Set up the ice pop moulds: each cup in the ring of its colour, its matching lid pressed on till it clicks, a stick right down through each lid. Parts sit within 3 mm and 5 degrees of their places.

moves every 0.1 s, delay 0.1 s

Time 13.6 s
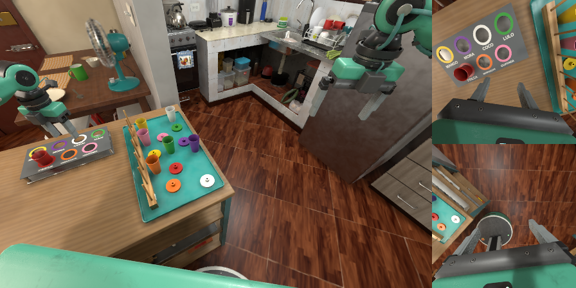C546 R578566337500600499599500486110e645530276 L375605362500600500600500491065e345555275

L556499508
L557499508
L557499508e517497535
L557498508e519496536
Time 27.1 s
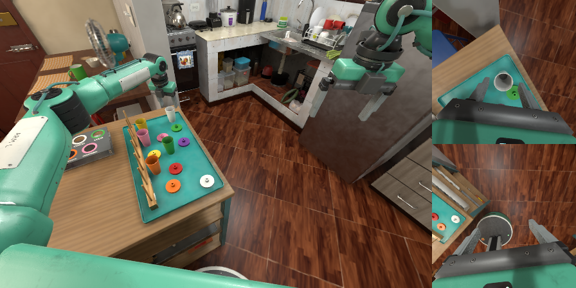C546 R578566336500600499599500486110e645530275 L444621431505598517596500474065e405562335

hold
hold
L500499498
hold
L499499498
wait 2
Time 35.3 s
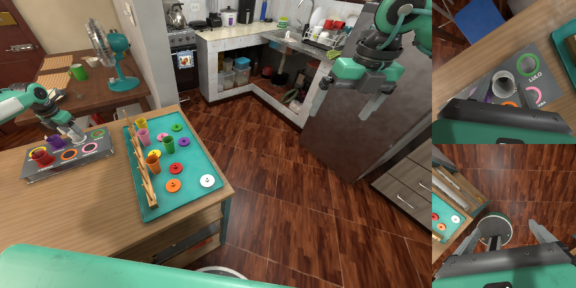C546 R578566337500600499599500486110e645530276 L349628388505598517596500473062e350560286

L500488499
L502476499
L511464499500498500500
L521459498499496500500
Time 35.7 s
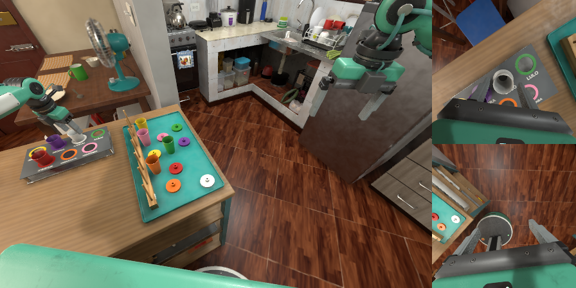C546 R578566337500600499599500486110e645530276 L351619388505598517597500474062e349559285

L534463499498493501500
L543472499497491501500e506491511
L549479500496490501500e508493514
L550484500496490500500e509495516
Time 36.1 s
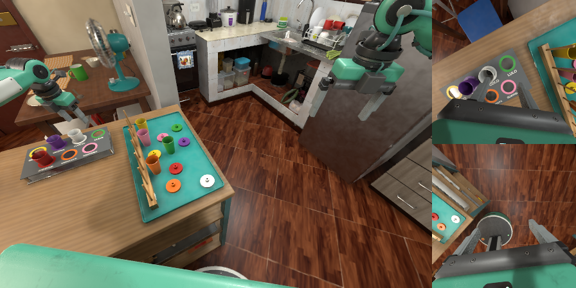C546 R578566337500600499599500486110e645531276 L364608388502599514599500485062e350557286

L551487499496490500500e511494519
L552488499497490500503
L553490499497490500500
L553491499496489500500
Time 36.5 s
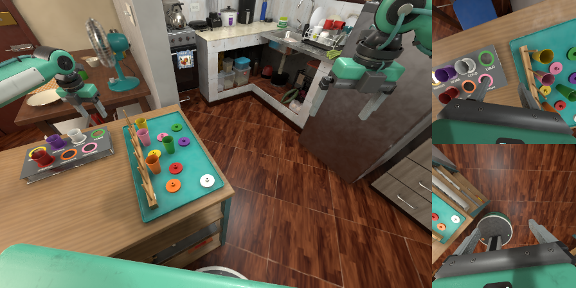C546 R578566337500600499599500486110e645530276 L389602388500600509600500502065e355553296

L552493499496489500500
L553496499496490499500
L551505499497490499500e521498527
L547516499497491499500e520500524
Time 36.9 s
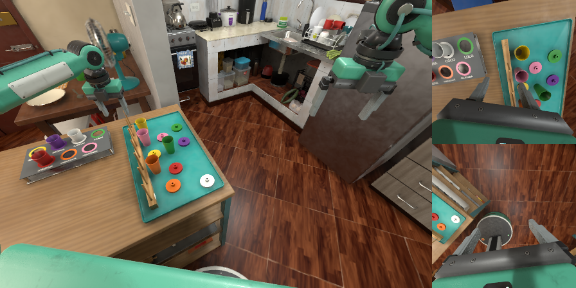C546 R578566336500600499599500486110e645530276 L411602387499600503598500517065e362552306

L537530499498493499500
L525540499499495499500
L512537500499497500500
L505528499
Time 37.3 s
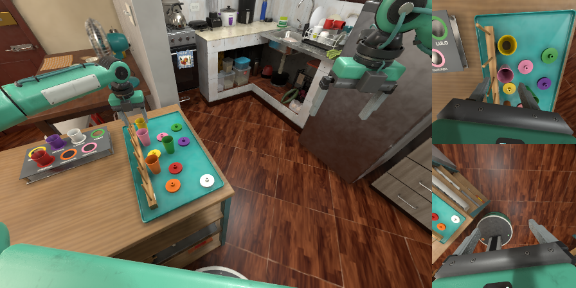C546 R578565336500600499599500486110e645530275 L422616387500600500597500525065e367556311

L501514499
hold
L500499499
hold
hold
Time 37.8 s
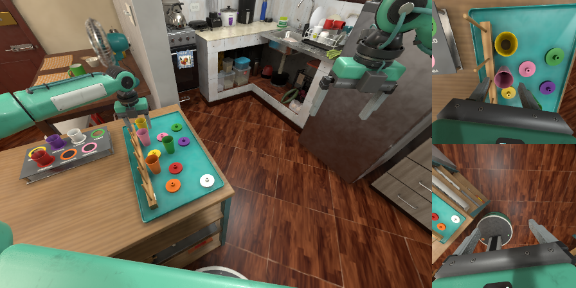C546 R578565336500600499599500486110e645530276 L423620387500600500597500525065e368558312

hold
hold
L499499499
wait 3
L501507499
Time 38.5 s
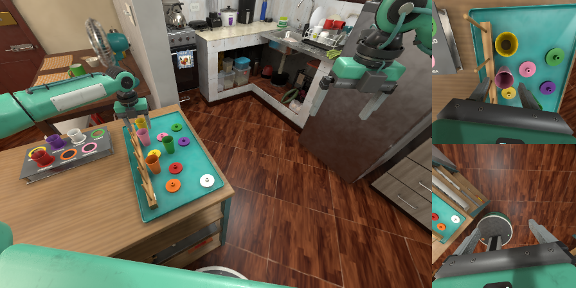C546 R578565336500600499599500486110e645530276 L422620387500600500597500525065e367558311

L501514499
L500517499
L500515499
L501509499
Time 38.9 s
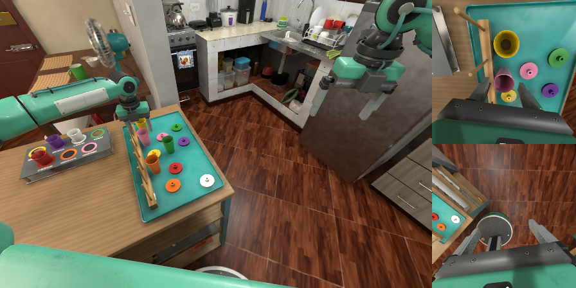C546 R578565336500600499599500486110e645530276 L422626387500600500597500525065e368560312

hold
hold
L500499498501500500460
L500499499501500500460
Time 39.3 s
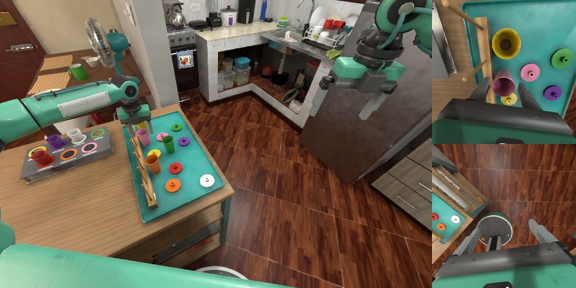C546 R578565336500600499599500486110e645530276 L423628387500600500597500525065e368561312

L500498499500500500460
L500498499500500500490
L500499499500500500490
L500499499500500500490
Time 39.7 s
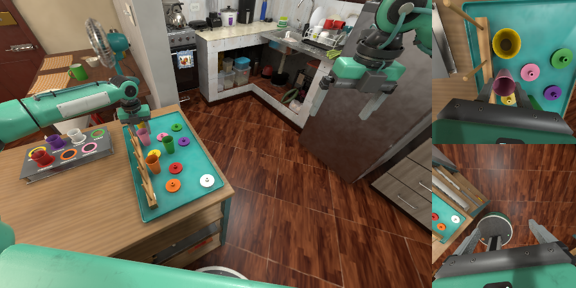C546 R578565336500600499599500486110e645530276 L422628387500600500597500525046e368561312

hold
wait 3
L500488499
L500474499e500488501
L500459499
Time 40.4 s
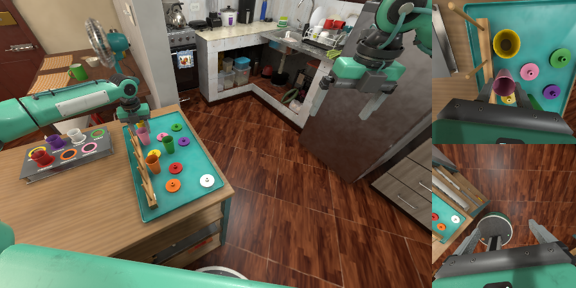C546 R578565336500600499599500486110e645530275 L423623387500600501597500525046e367558311

L501449499
L501444498
L498445498
L490448496e498481496
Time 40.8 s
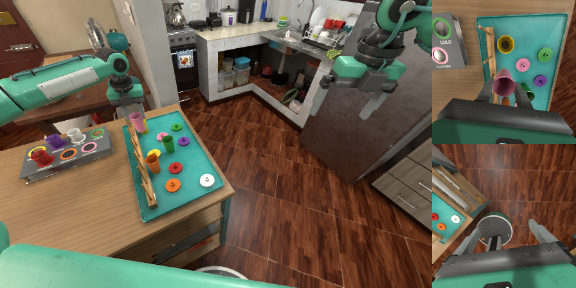C546 R578565336500600499599500486110e645530276 L422600387500600501597500525046e367551311

L480453494
L465469490
L454488488
L449504487
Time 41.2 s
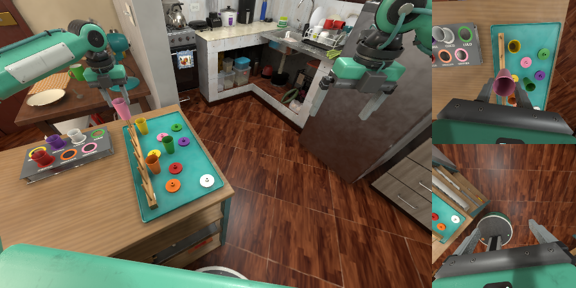C546 R578566336500600499599500486110e645530276 L409588384500600501597500525046e361548304

L449513487
L451519487500500500500e482506474
L452521487
L452522487500500500500
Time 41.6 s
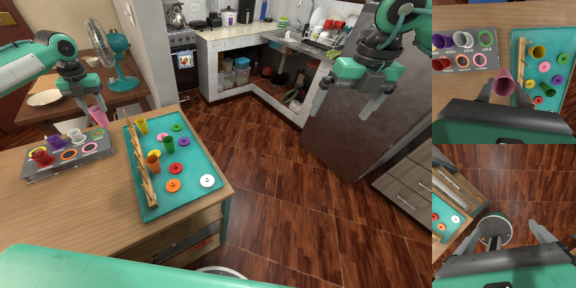C546 R578566336500600499599500486110e645530276 L388595379500600501597500525046e353551292

L453523487
L458528488
L465533490
L478533494
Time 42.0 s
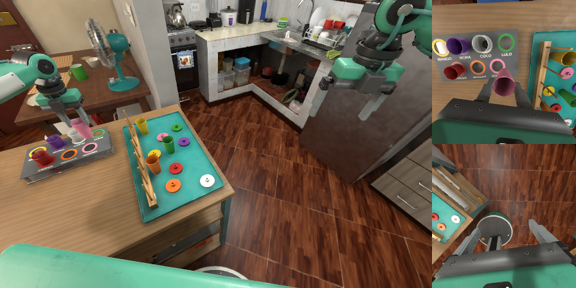C546 R578566337500600499599500486110e645530276 L370608375500600500597500525046e348555283

L490527497
L498515498
hold
hold
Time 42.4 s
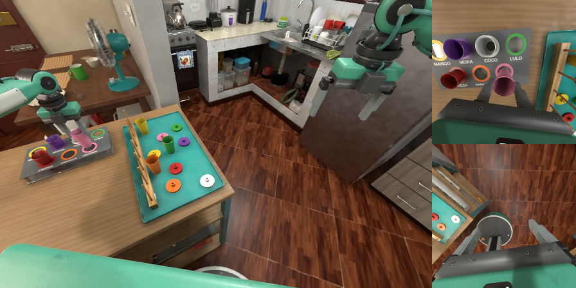C546 R578566337500600499599500486110e645530276 L367616374500600500597500525046e348557282

hold
L501499499
hold
hold
L502499499
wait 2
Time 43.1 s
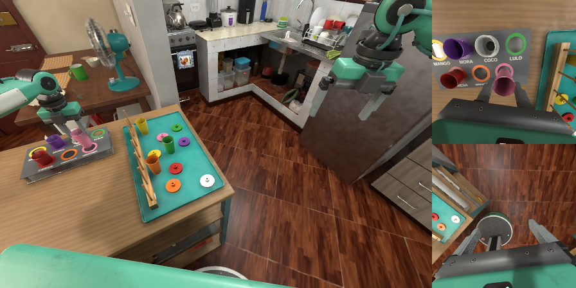C546 R578566337500600499599500486110e645530276 L367616374500600500597500525046e348557282

hold
L500504499
L500511499
L500519499
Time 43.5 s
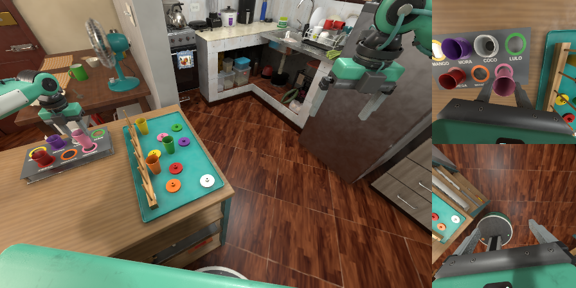C546 R578566337500600499599500486110e645530276 L367618374500600500597500525046e348558282

L501523500
L501521499
L501514499501500500516
L500507499
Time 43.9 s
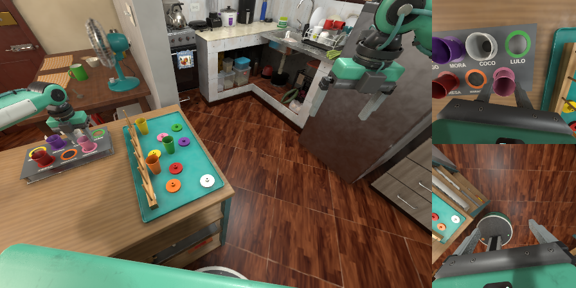C546 R578566337500600499599500486110e645530276 L367627374500600500597500525058e348559283

L500501499500500500500
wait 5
L501498499
hold
hold
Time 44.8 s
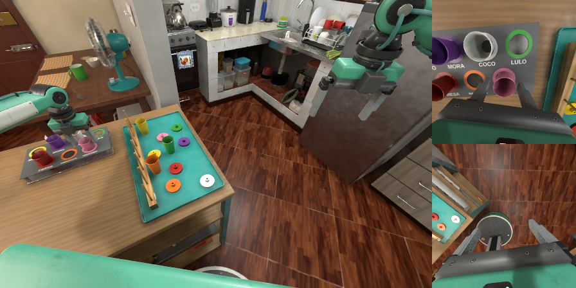C546 R578566337500600499599500486110e645530276 L367628374500600500597500525062e348560283

hold
L501487499e500495502
L502474498e500493501
L512462495500503500500e499493498
L525460491500507500500e500493499
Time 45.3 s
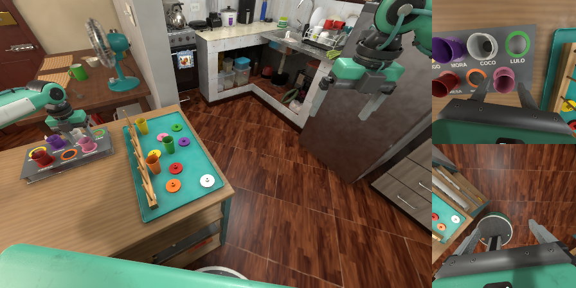C546 R578566337500600499599500486110e645530276 L367623374500600500597500525062e348558283

L537465487500510500500e501493501
L545473485500511500500e502494504
L549480484500512500500
L551484483500513500503
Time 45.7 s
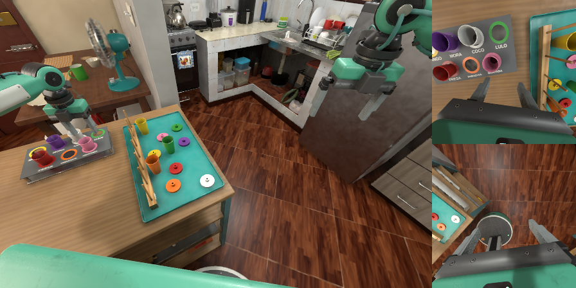C546 R578566337500600499599500486110e645530276 L384608369500600501599500510062e348555282

L552488482500514500500
L553489482499514500500
L554491483499514500500
L553491483500514500500e511495521
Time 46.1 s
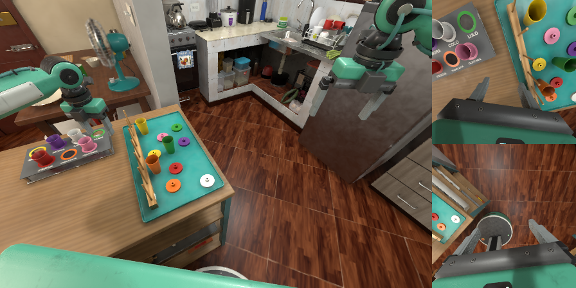C546 R578566337500600499599500486110e645530276 L406603361500600501600500490065e350554287

L553493482500514500500e512494522
L552495482500513499500e514493523
L551504483500513499500e517497526
L548514485500513500500
